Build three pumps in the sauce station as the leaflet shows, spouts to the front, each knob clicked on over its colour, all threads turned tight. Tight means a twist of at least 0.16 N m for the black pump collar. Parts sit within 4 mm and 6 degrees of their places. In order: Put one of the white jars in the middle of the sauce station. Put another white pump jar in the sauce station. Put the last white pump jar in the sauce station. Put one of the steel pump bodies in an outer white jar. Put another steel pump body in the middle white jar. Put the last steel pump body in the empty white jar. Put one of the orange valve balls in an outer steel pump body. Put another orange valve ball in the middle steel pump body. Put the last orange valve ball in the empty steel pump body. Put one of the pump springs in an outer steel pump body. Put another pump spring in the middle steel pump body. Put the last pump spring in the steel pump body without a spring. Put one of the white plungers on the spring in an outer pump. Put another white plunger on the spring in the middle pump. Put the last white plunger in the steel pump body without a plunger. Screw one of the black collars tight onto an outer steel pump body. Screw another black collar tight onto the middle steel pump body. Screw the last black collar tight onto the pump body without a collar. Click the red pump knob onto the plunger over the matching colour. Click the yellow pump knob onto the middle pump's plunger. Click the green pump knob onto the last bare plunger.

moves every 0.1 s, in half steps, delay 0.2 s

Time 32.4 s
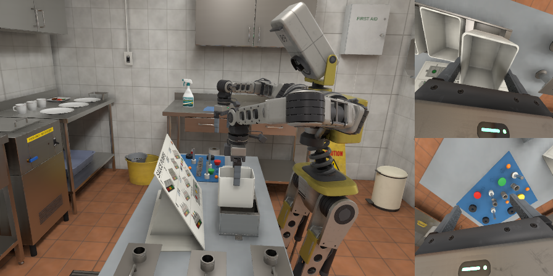C517 R522601610500600500446500416110e578553655 L527611483500600500495500400089e558537420

L508520498
L502530502
L500542502
L500552500
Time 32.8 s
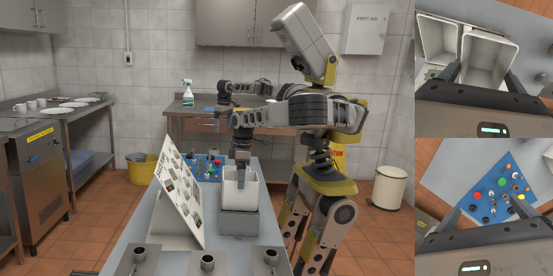C517 R522601610500600500446500416110e578553655 L531614482500600500495500400089e559538419

L500556500
L500554500
L500546500
L500536500e490512510
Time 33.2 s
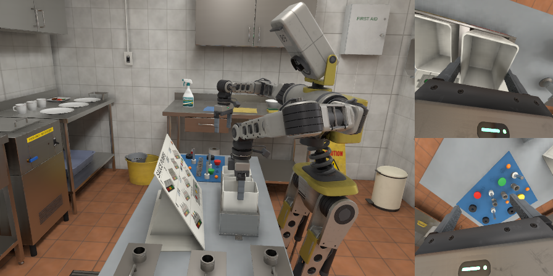C517 R522601610500600500446500416110e578553655 L531625482501600500495500400089e557544420

L500520500e494504508
L500504500500500500513
hold
hold
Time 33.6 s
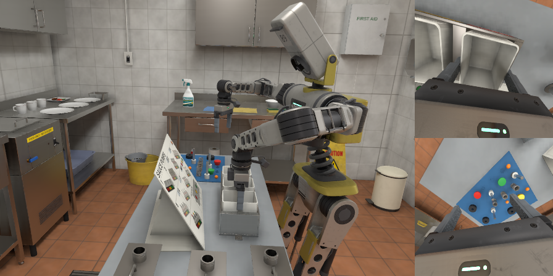C517 R522601610500600500446500416110e578553655 L531633482500600500495500400089e555547422

hold
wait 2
L500476500
L499450496
L494426483500494500500
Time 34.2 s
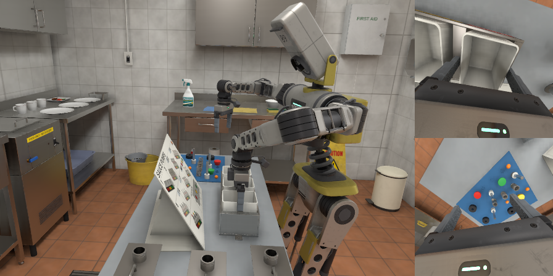C517 R522601610500600500446500416110e578553655 L531633482501600500495500400102e555547422

L490416463500484500500
L480432429500472500500
L470458398500460500460
L465478383500454500460e564496457
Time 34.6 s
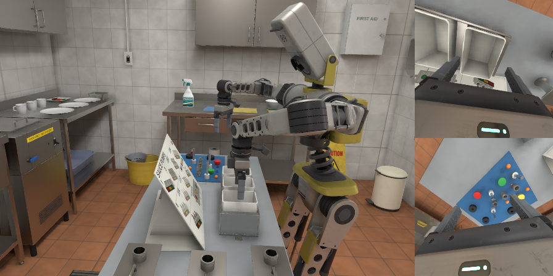C517 R522601610500600500446500416110e578553655 L530618478500600500501500400102e560540417

L464488379500454500468
L462494379498456500500
L463496381498458500500
L463498381498458500500
